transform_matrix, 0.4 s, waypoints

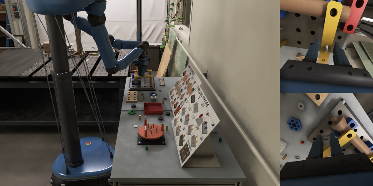R 486 -157 138, 0 0 -100, -26 97 0, 23. L 637 -16 115, 0 0 -100, 62 78 0, 40. Base. Camera -651 -1590 798, 56 72 -41, 79 -62 0
right matrix: -0.966 -0.260 -0.002 0.486 -0.260 0.966 0.000 -0.157 0.002 0.000 -1.000 0.138; gripper: 0.023
left matrix: -0.783 0.622 0.001 0.637 0.622 0.783 -0.002 -0.016 -0.002 -0.001 -1.000 0.115; gripper: 0.040
base: 0.000 0.000 0.000

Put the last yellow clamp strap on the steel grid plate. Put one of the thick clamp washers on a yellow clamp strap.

right matrix: -0.966 -0.260 -0.002 0.485 -0.260 0.966 0.000 -0.157 0.002 0.000 -1.000 0.138; gripper: 0.000
left matrix: -0.783 0.622 0.001 0.598 0.622 0.783 -0.002 0.030 -0.002 -0.001 -1.000 0.142
